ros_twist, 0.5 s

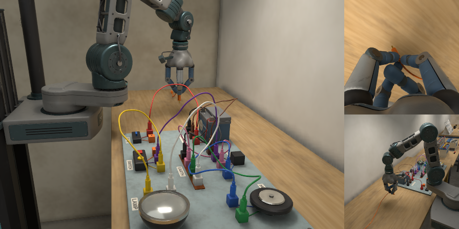R 476 120 961, 0 7 -100, 15 99 7, 0, tips 0 -20 157, 10 0 157, 0 -23 109, -10 0 157. Base. Camera 250 -1026 1247, 16 93 -32, 99 -17 1

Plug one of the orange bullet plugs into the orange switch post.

twist: {linear: {x: -0.054, y: -0.145, z: 0.183}, angular: {x: -0.08, y: -0.04, z: -0.57}}
gripper: {position: 0.000}
thumb: {thumb_x: 0.000, thumb_y: 0.000, thumb_z: 0.000}
index: {index_x: 0.000, index_y: 0.000, index_z: 0.000}
middle: {middle_x: 0.000, middle_y: 0.000, middle_z: 0.000}
ring: {ring_x: 0.000, ring_y: 0.000, ring_z: 0.000}
cmd_vel: {linear: {x: 0.000, y: 0.000}, angular: {z: 0.000}}
